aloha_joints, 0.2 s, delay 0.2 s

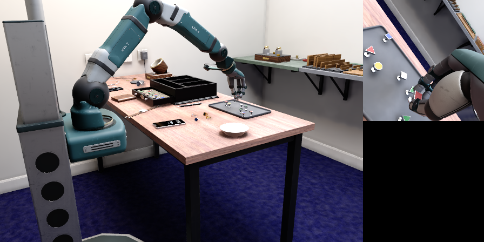R joints -10 36 89 15 -8, 713 125 83, 8 -8 -99, 96 29 6, 8, tips 15 34 124, 21 59 126, 4 54 125. Torso joints 469. Base. Camera -80 -1011 419, 39 87 -31, 91 -42 -3
[-0.174, 0.620, 1.559, 0.255, -0.148, 0.08, 0.015, 0.034, 0.124, 0.021, 0.059, 0.126, 0.004, 0.054, 0.125, 0.469, 0.000, 0.000, 0.000]

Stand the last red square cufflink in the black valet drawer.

[-0.314, 0.481, 1.795, 0.153, -0.154, 0.00, 0.016, 0.038, 0.123, 0.021, 0.055, 0.124, 0.004, 0.054, 0.125, 0.469, 0.000, 0.000, 0.000]
